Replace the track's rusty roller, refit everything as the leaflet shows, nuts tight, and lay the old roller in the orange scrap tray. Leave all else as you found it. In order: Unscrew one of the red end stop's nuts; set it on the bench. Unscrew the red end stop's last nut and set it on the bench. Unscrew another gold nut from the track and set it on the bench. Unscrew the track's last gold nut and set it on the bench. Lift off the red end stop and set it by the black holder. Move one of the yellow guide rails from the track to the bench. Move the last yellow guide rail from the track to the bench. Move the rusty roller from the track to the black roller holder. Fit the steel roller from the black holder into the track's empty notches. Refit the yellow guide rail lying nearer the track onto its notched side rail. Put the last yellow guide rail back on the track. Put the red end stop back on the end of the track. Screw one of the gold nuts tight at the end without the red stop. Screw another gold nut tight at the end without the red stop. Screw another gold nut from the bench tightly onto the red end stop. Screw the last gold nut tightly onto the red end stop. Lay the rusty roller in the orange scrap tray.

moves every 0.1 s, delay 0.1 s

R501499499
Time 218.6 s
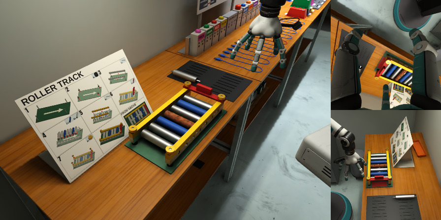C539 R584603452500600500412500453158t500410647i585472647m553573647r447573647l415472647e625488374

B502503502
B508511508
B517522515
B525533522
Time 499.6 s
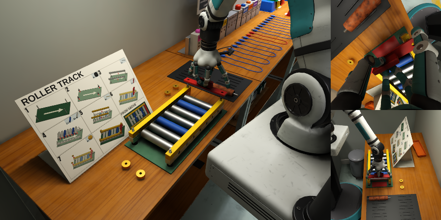C539 R540637464501600500439500421010t500486647i589471645m507510646r493510647l411471645e563500399

Rm495483490r506482489
hold
R500499499
R499500500500499501500
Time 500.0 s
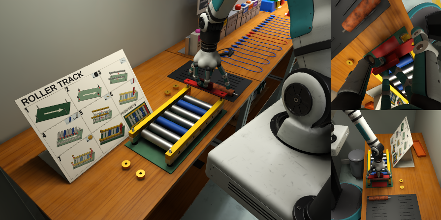C539 R541637464500600500439500421010t500486647i589471645m507510646r493510647l411471645e563500399

R499500500500498501500
R500499500500499500500
R501499499500501500500
hold
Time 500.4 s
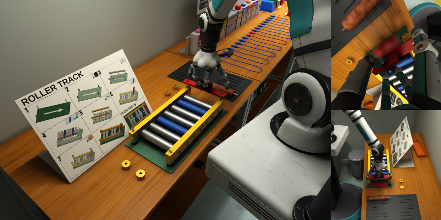C539 R540638464500600500440500420010t500486647i589471645m507510646r493510647l411471645e563500399

Rt500522486r505481489
hold
hold
R502498499
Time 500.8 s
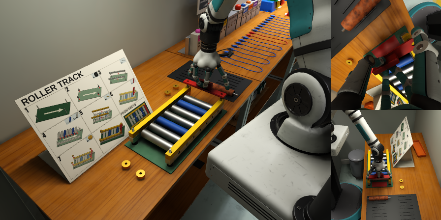C539 R540638464500600500439500421010t500486647i589471645m507510646r493510647l411471645e563500399

R503498500
hold
hold
R500499499
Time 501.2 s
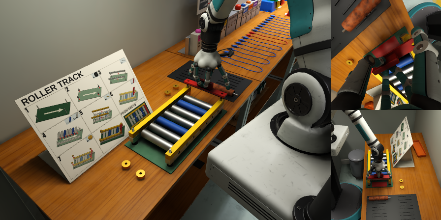C539 R541638464500600500439500421010t500486647i589471645m507510646r493510647l411471645e563500399

hold
R500498499t500522485m496483490r504481488
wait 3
R500499498500499500500
R499499498500497500500
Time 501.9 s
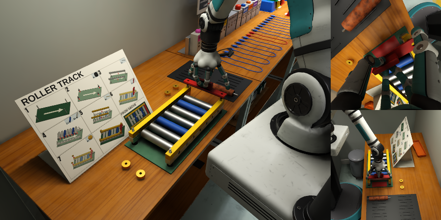C539 R540638464500600500439500421010t500486647i589471645m507510646r493509646l411471645e563500399

hold
R501499500
hold
hold
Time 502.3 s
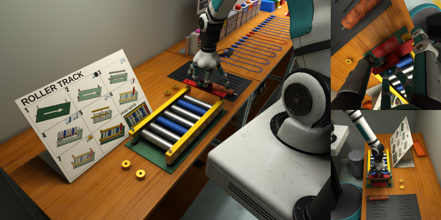C539 R540638464500600500441500419010t500486647i589471645m507510646r493509646l411471645e563500399

hold
R501501499t500523485m497483490r504482489
R501503499
R501504499
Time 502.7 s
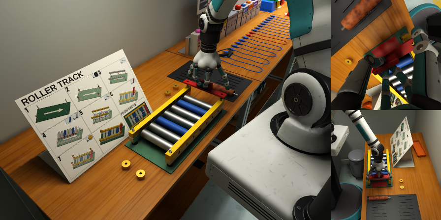C539 R540639464500600500441500419010t500486647i589471645m507510646r493509646l411471645e562500400

R500504500
hold
hold
hold
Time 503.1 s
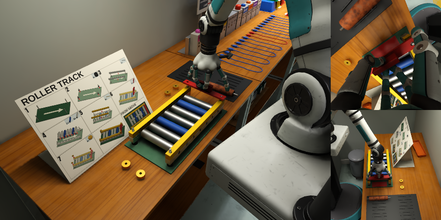C539 R540640464500600500441500419010t500486647i589471645m507510646r493509646l411471645e562501400

Rr503482490
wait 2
R500499501
hold
R499499500
R499499498m498484491r503482490
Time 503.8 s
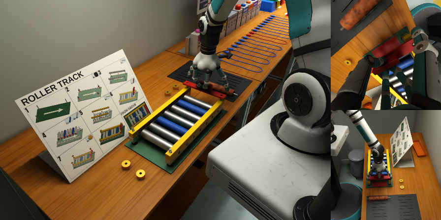C539 R540640464500600500441500419010t500486647i589471645m507510646r493509646l411471645e562501401

R500499497
R501499497
R502499497
R503499498
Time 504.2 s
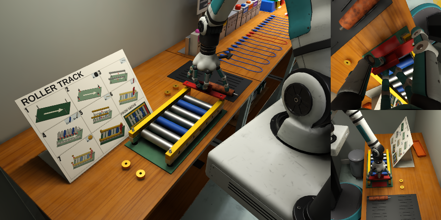C539 R540640464500600500441500419010t500486647i589471645m507510646r492509647l411471645e562501400

R503499499500500500500
R503499500
R502499501
R501499502
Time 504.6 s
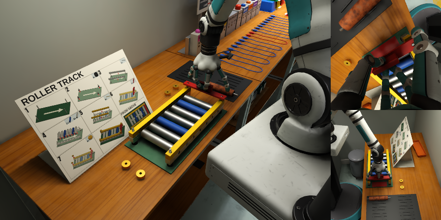C539 R541641464500600500441500419010t500486647i589471645m507510646r492509647l411471645e562501401

R499499501
R498498501
R499498499
R501499498
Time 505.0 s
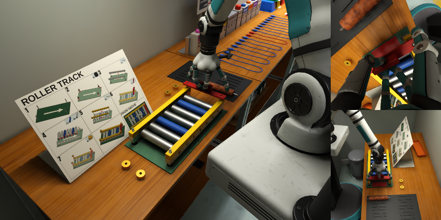C539 R540641464500600500441500419010t500486647i589471645m507510646r492509647l411471645e562501401

R501499498
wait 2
R501498499
R501497499t500524484m499484491r502482490
hold
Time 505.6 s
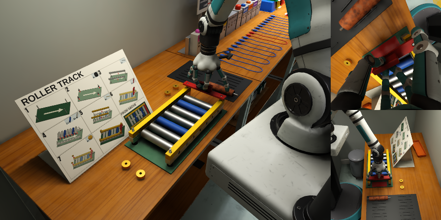C539 R540640464500600500441500419010t500486647i589471645m507510646r492509647l411471645e562501401

hold
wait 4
R500503499
R500507499
R501508500
